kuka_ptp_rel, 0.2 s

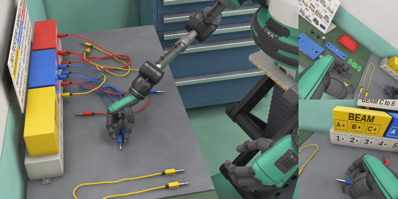R joints 16 36 -32 106 11 -55 80, 523 -151 35, 20 45 -87, 89 -46 -3, 13, tips 15 27 124, 15 67 126, 6 43 74, -10 40 66, -22 39 60. L joints 53 112 -52 127 119 -35 63, 422 304 318, 14 -81 -57, -81 -42 40, 25, tips 15 -26 124, 21 -67 126, 4 -67 125, -12 -68 122, -27 -69 109. Torso joints 271. Base. Camera 804 769 939, -30 -72 -62, -91 41 -3

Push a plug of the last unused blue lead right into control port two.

R: PTP_REL {A1 4.24, A2 -0.03, A3 -3.12, A4 -3.57, A5 5.29, A6 1.22, A7 -7.45}
R: GRIP(13.2)
L: GRIP(25.6)
